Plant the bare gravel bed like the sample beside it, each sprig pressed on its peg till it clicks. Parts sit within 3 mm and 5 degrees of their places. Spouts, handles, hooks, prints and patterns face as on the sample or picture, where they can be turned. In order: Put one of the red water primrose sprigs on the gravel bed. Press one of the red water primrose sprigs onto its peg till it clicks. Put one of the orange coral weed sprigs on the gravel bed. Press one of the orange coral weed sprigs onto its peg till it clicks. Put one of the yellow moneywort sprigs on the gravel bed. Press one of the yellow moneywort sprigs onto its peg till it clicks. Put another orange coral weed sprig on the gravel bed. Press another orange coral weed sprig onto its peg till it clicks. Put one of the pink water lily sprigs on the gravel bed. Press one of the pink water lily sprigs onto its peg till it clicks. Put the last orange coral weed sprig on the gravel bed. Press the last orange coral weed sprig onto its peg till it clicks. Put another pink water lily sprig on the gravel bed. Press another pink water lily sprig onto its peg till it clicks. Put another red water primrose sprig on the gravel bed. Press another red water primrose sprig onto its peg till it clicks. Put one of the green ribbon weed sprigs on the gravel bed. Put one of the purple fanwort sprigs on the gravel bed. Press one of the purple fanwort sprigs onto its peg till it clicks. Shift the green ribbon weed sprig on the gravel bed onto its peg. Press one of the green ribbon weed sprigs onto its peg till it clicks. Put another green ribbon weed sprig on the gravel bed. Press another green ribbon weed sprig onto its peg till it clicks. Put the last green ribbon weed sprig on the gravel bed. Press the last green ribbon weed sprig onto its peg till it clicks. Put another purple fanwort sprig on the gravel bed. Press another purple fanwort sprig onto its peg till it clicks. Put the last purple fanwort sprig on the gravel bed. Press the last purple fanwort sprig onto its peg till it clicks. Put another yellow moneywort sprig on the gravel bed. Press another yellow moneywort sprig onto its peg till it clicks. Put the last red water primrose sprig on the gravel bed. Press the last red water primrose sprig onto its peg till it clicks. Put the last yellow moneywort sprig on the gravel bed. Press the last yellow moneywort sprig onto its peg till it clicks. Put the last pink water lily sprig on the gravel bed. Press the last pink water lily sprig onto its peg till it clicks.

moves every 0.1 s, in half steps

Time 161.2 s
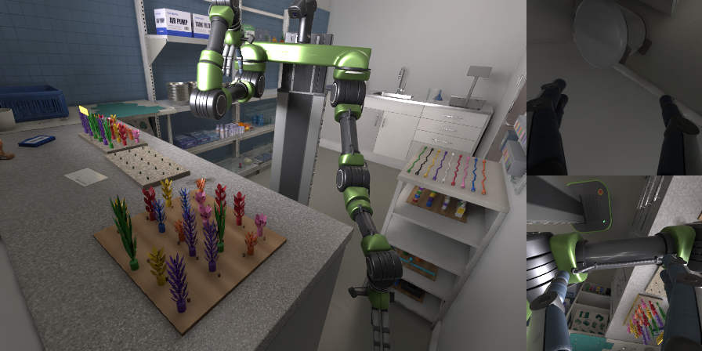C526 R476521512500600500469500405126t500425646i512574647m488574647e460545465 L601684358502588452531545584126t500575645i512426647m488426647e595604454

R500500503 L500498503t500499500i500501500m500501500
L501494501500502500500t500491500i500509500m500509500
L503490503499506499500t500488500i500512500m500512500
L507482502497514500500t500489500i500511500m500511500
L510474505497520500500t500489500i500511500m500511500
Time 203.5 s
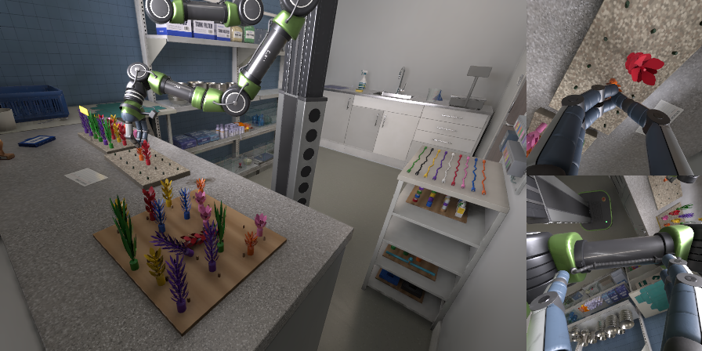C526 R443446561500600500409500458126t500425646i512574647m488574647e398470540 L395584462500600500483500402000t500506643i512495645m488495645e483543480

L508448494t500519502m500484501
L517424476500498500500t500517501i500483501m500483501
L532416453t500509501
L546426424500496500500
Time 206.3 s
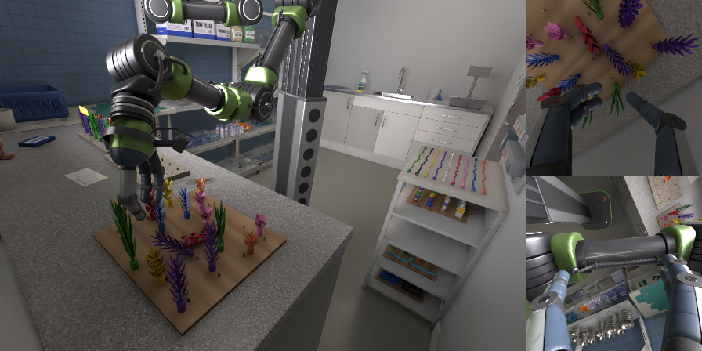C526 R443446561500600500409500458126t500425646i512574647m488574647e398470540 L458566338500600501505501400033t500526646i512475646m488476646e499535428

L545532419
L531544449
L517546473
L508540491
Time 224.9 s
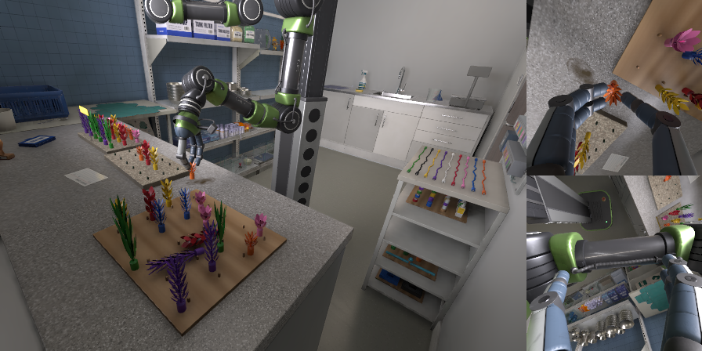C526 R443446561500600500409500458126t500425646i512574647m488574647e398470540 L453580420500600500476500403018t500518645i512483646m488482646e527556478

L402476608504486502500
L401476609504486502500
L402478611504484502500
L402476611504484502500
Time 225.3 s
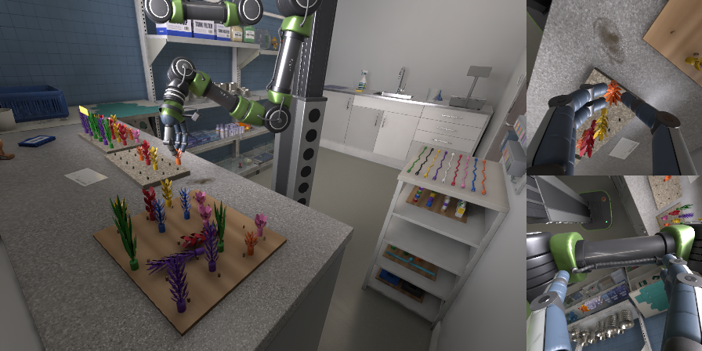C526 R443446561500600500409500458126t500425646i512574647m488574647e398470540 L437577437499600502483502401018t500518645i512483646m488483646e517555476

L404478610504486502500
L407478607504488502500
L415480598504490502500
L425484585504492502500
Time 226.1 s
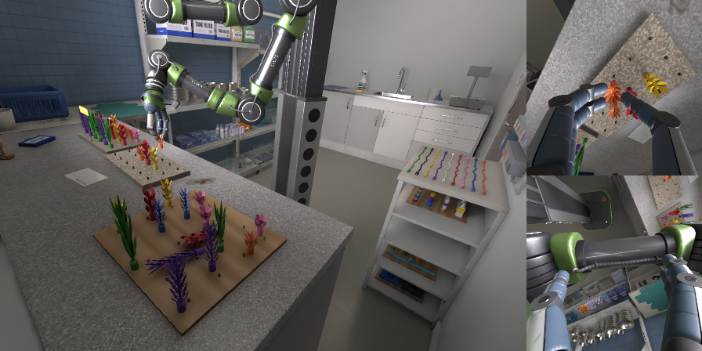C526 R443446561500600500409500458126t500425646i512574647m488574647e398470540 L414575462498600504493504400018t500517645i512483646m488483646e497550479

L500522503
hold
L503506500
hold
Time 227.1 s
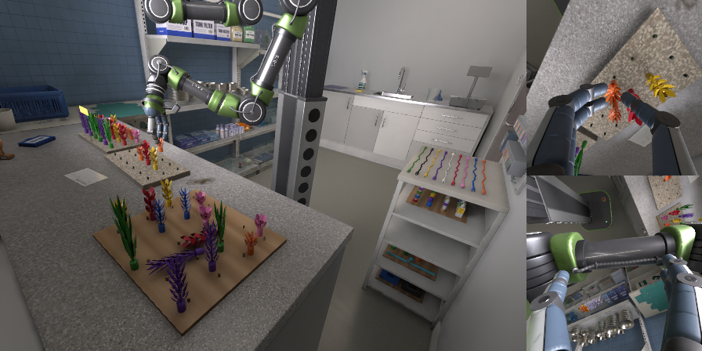C526 R443446561500600500409500458126t500425646i512574647m488574647e398470540 L414578463497600505493505400018t500517645i512483646m488483646e498550479

L503536500
L503544500
L503538500
L502530499
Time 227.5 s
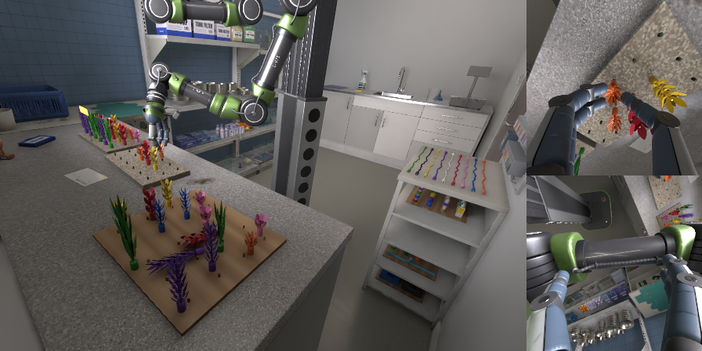C526 R443446561500600500409500458126t500425646i512574647m488574647e398470540 L414584463497600505493505400018t500517645i512483646m488483646e500551479

L503522500
hold
hold
hold
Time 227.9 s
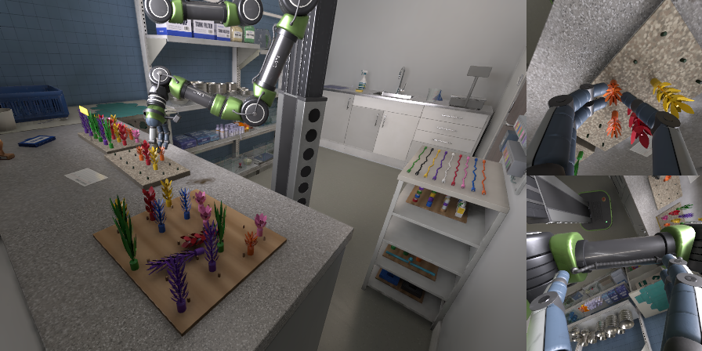C526 R443446561500600500409500458126t500425646i512574647m488574647e398470540 L414587463497600505493505400018t500518645i512483646m488483646e500551479

hold
Lt500495498i500504499
L501500502t500498500i500502500m500501500
Lt500501500i500499500m500499500
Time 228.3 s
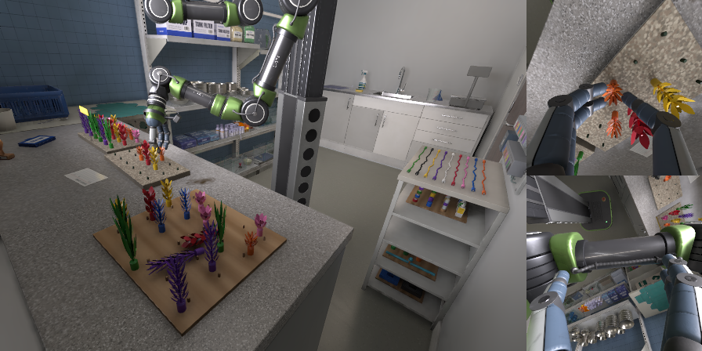C526 R443446561500600500409500458126t500425646i512574647m488574647e398470540 L414587463497600505493505400021t500519646i512481647m488482646e501551479

Lt500502500i500499500m500498500
L503492500t500503500i500497500m500497500
L503482500t500504500i500496500m500496500
L503472500m500496500
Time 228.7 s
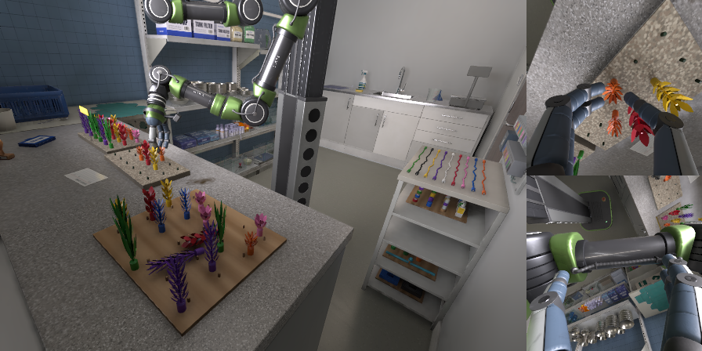C526 R443446561500600500409500458126t500425646i512574647m488574647e398470540 L414586463497600505493505400028t500523646i512478647m488478647e500551479

L503470500497500500500t500494500i500506500m500504500
L503476500496500498500t500494500i500506500m500505500
L501482502495500497500t500494499i500506499
L501488502493500495500t500494499i500506499m500505500
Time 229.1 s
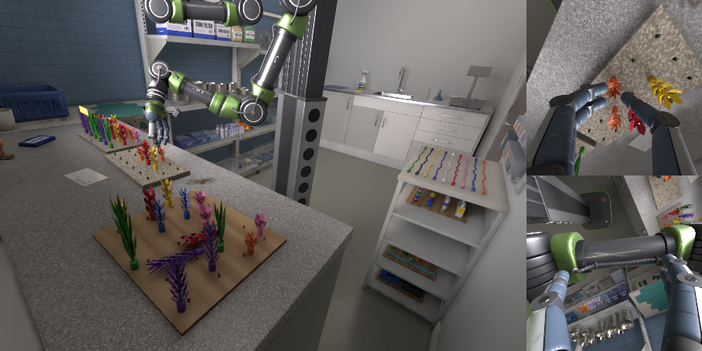C526 R443446561500600500409500458126t500425646i512574647m488574647e398470540 L414582463498600503493503400018t500518646i512483647m488482647e499551479

L501492502493500495500t500494500i500506500m500505500
Lm500505500
Lt500495500i500505500m500505500
L503500500t500495500i500506500m500505500
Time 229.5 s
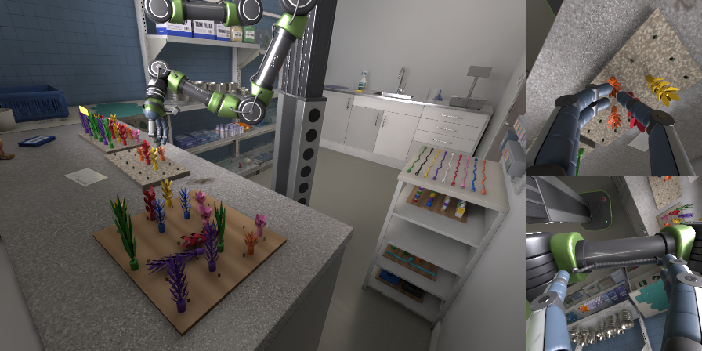C526 R443446561500600500409500458126t500425646i512574647m488574647e398470540 L414581463500600500493500400005t500511646i512489647m488488647e498550480

L503504500t500495500i500506500m500505500
L503506500t500495500i500505500m500505500
L503508500i500504500m500505500
L503508500t500498499i500502499m500502499
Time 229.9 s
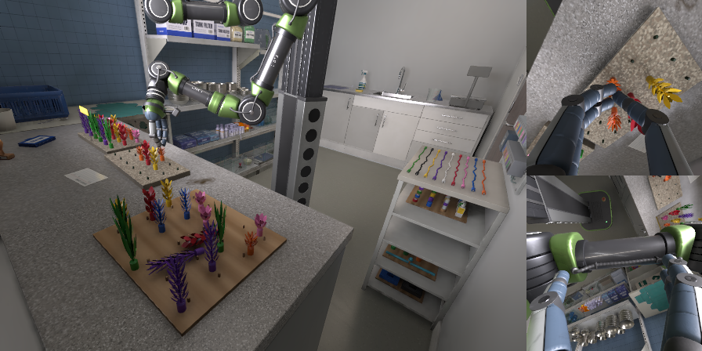C526 R443446561500600500409500458126t500425646i512574647m488574647e398470540 L414582463500600500493500400000t500506646i512495647m488493647e498550480

L503510500t500495498i500505498m500504498
L501514502t500491496i500508497m500506497
L501520502t500489495i500509496m500507497
L501524502t500496499i500504499m500502500
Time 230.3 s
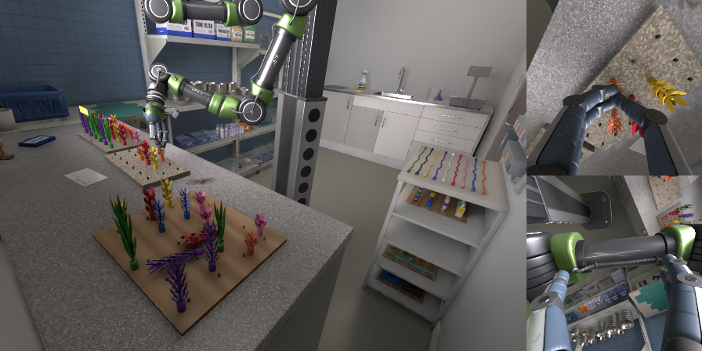C526 R443446561500600500409500458126t500425646i512574647m488574647e398470540 L414584463500600500493500400000t500503644i512497646m488496645e498551480

L503526503t500494498i500505498m500504499
L503528503t500492496i500507497m500506497
hold
hold
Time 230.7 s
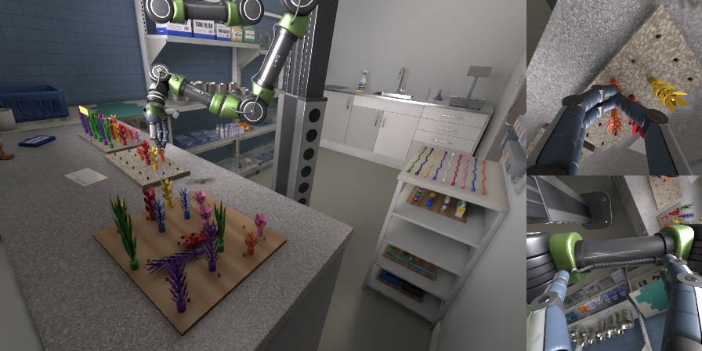C526 R443446561500600500409500458126t500425646i512574647m488574647e398470540 L414584463499600500494499400000t500503644i512497645m488496645e498550480

hold
hold
hold
L504510502m500505498
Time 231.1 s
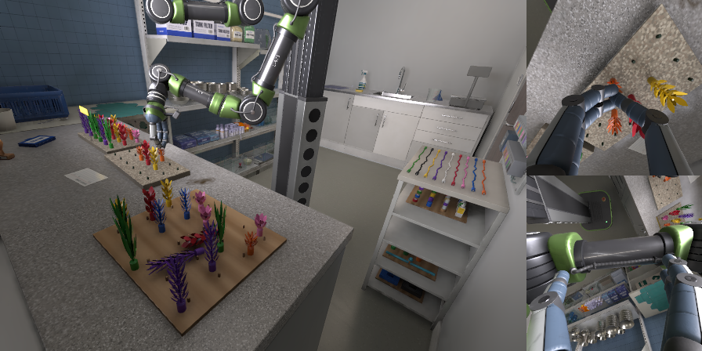C526 R443446561500600500409500458126t500425646i512574647m488574647e398470540 L414584463500600499494499400000t500503643i512497645m488496645e498550480

L504492502t500499499i500500499m500499500
L504472499t500512501i500488501m500487501
L509450492t500521502i500481502m500480502
L523430471i500480502m500482502
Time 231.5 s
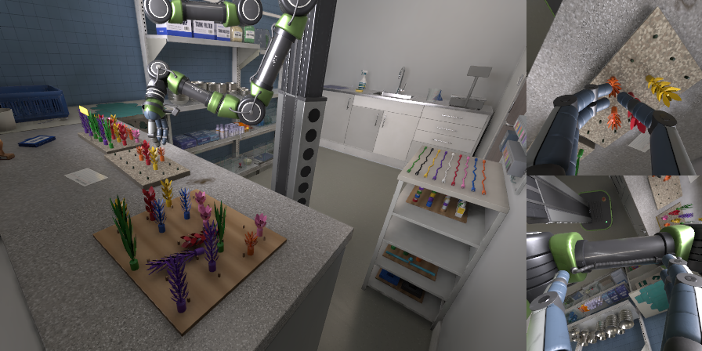C526 R442446561500600500409500458126t500425646i512574647m488574647e398470540 L414580463500600500493500400016t500517645i512485646m488483646e498551480

L544428446t500513501i500487501m500488501
L564446417
L575466395
L580486383
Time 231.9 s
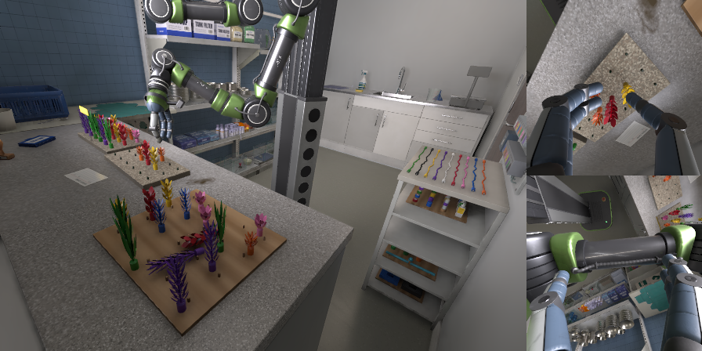C526 R443446561500600500409500458126t500425646i512574647m488574647e398470540 L423572450500600500493500400033t500525645i512476647m488475647e502552477

L583496378
L585502376
L586502378
L586504378
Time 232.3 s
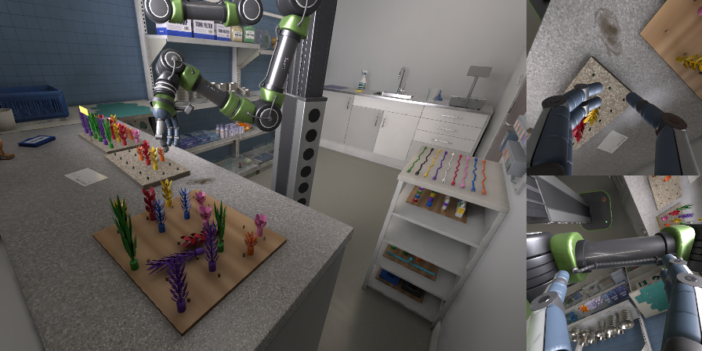C526 R443446561500600500409500458126t500425646i512574647m488574647e398470540 L436572430500600501493501400033t500526645i512476647m488475647e510554473

L588504380
L586504378
L586504378
L585504376497502500500
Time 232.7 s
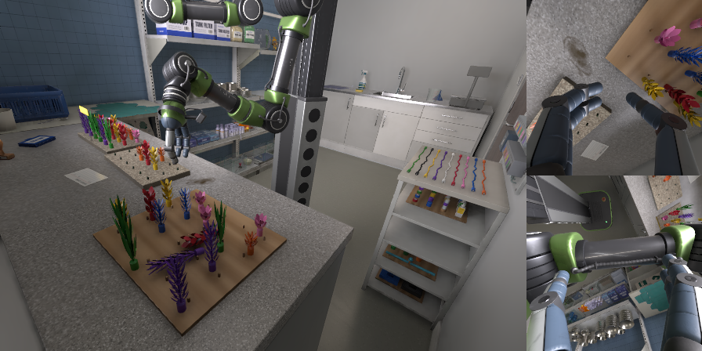C526 R443446561500600500409500458126t500425646i512574647m488574647e398470540 L449573411500600501493501400033t500526645i512476647m488475647e516555471

L585504376
L586504378
L586502378
L586502381
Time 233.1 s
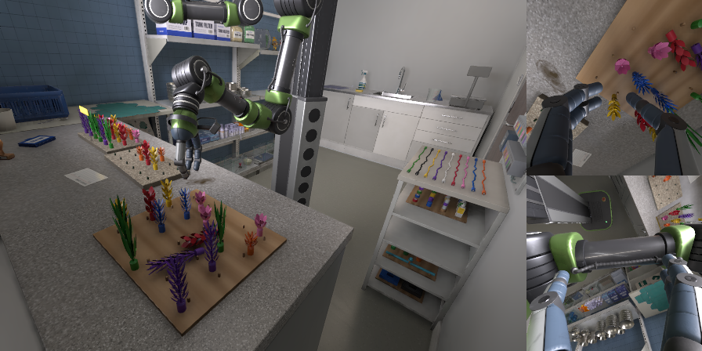C526 R443446561500600500409500458126t500425646i512574647m488574647e398470540 L462574391500600501492501400033t500526645i512476647m488475647e517554467

L583504386
L573512399
L561522414
L543534442
